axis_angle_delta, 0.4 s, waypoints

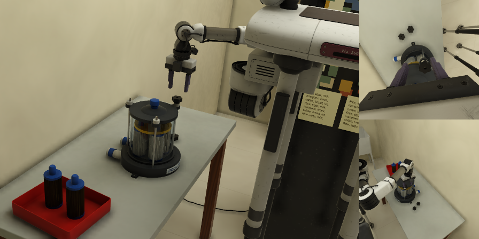R 555 -182 293, 1 0 -100, -100 -1 -1, 56. Base. Camera -6 1224 880, 32 -84 -43, -91 -40 9

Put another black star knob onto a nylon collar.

position: 1.4 -4.0 -1.8; rotation: -0.01 0.01 1.00 48.9
